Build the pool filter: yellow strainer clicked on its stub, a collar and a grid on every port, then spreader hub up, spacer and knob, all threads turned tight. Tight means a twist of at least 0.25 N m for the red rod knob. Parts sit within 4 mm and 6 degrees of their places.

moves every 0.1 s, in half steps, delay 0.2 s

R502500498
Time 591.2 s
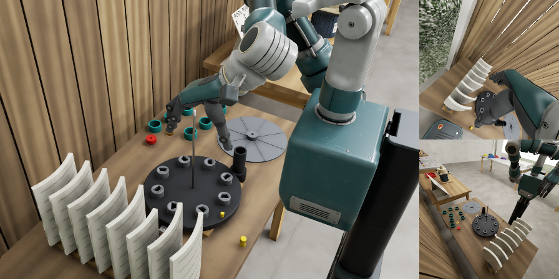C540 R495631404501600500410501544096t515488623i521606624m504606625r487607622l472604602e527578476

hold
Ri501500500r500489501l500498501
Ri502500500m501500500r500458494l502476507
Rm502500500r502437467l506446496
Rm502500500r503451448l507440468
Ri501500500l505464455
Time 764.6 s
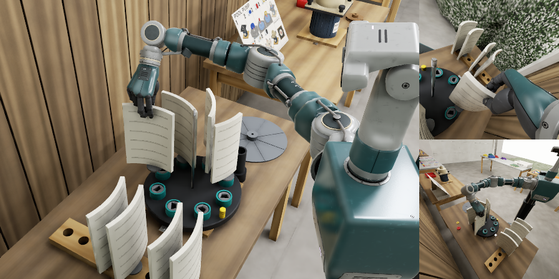C540 R459694505500600500476500403007t514534624i524555626m506556625r490543556l478542551e538652504

R513494514502478498500
R512498510500482498500
R509502506500486500500
R507508505502490500500
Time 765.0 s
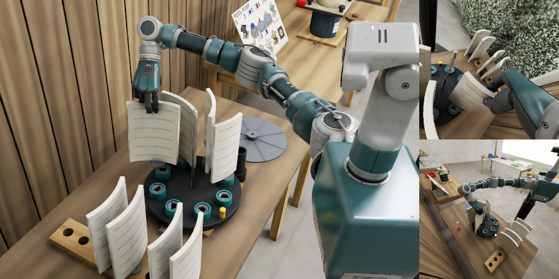C540 R462693509500600500496500400007t514534624i524555626m506556625r490543556l478542551e533652502

R507510505502492500500
R504512501500494500500
R504512499500496500500
R504508497
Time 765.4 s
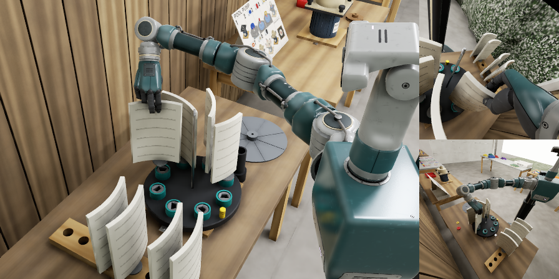C540 R463694511500600500504500400007t514534624i524555626m506556625r490543556l478542551e530652501

R504504497
hold
hold
Rt512551465m498475483
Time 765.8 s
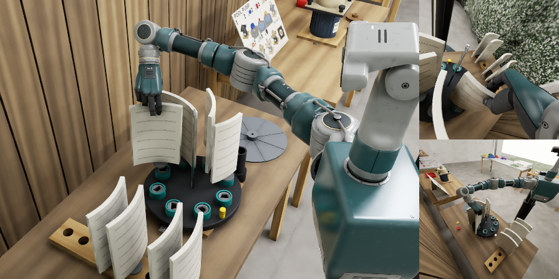C540 R463697512500600500506500400007t514534624i524555626m506556625r490543556l478542551e530653500

hold
hold
hold
hold
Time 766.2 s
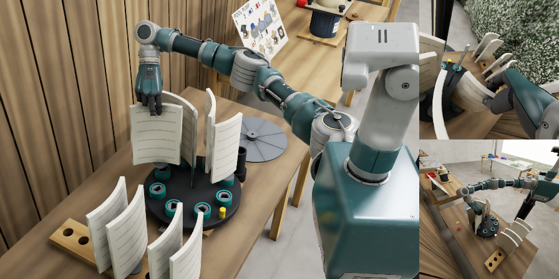C540 R463697512500600500506500400007t515534624i524555626m506556625r490543556l478542551e530653500

R505498495
hold
hold
hold
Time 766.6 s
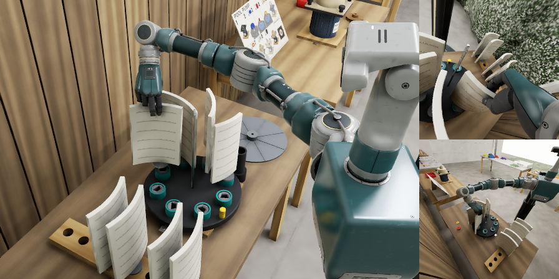C540 R463697512500600500506500400007t515534624i524555626m506556625r490543556l478542551e530653500

hold
R508498497
R509500496
R511502496
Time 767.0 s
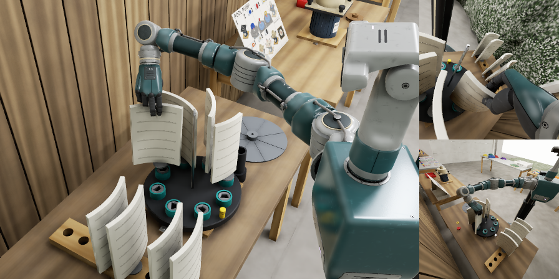C540 R463697512500600500506500400007t516534624i524555626m506556625r490543556l478542551e530653501

R511502494
R509500494500502502500
R508502497
R506506497
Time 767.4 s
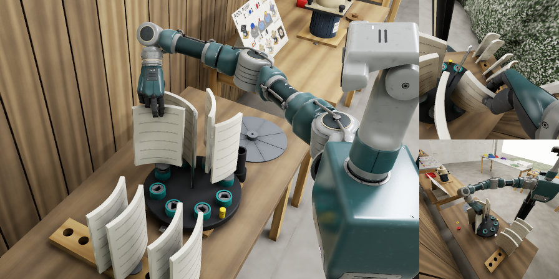C540 R465698511500600500506500400007t516534624i524555626m506556625r490543556l478542551e532653502

R504508497
R502508498500500498500
R500508498
R498508498500500498500
